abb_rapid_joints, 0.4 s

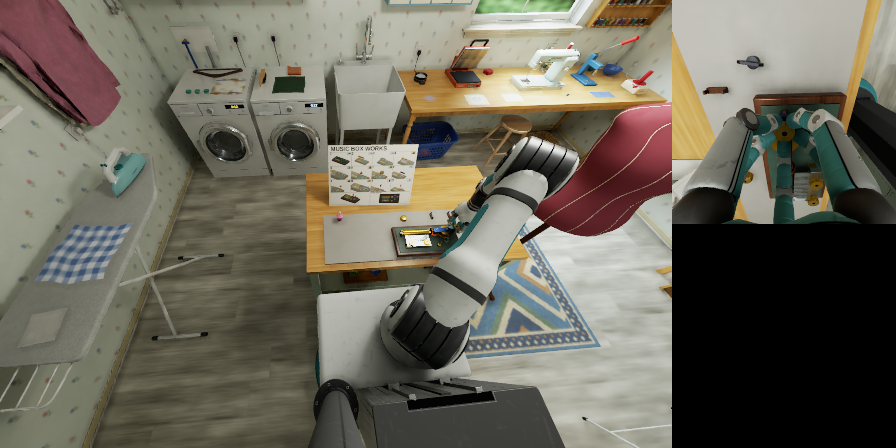R joints 44 57 86 0 37 -167, 484 -401 90, 0 0 -100, -54 84 0, 19, tips 0 -17 146, 17 -5 147, 11 14 146, -11 15 146, -16 -5 146. Torso joints 889. Base. Camera 3 193 941, 53 -5 -84, -9 -100 1
MoveAbsJ [43.7,57.1,85.8,0.1,37.4,-166.6], vmax, fine, tool0;
g_MoveTo 19.4;
Set_thumb [0.0,-17.0,146.4];
Set_index [17.1,-5.2,146.6];
Set_middle [11.1,14.3,146.4];
Set_ring [-10.5,14.5,146.3];
Set_little [-16.1,-5.3,146.1];
Set_torso [889.5];
Set_base [0.0,0.0,0.0];

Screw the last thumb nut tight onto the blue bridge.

MoveAbsJ [43.8,57.6,85.5,0.1,37.2,-166.7], vmax, fine, tool0;
g_MoveTo 4.8;
Set_thumb [0.0,-6.4,141.0];
Set_index [0.6,-1.1,137.1];
Set_middle [1.4,2.3,137.8];
Set_ring [-1.5,2.5,138.3];
Set_little [-2.1,-1.7,138.1];
Set_base [0.0,0.2,0.0];
